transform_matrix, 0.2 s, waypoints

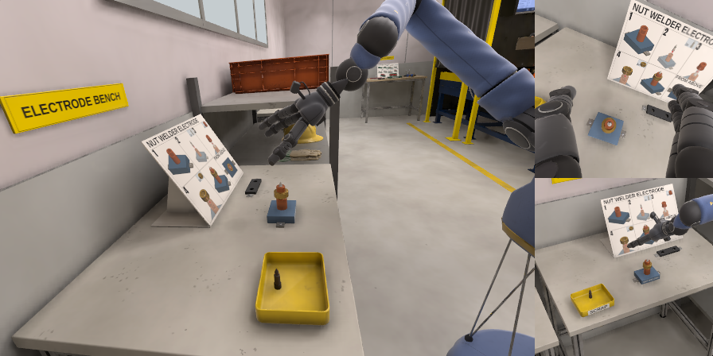R 860 -120 231, 80 0 -60, 15 -97 20, 152, tips 0 -92 176, 15 91 178, -15 91 178. Base. Camera 813 608 425, 8 -92 -38, -100 -6 -8
matrix: 0.578 0.147 0.803 0.860 0.248 -0.969 -0.001 -0.120 0.778 0.200 -0.596 0.231; gripper: 0.152; thumb: 0.000 -0.092 0.176; index: 0.015 0.091 0.178; middle: -0.015 0.091 0.178
base: 0.000 0.000 0.000

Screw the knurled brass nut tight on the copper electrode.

done
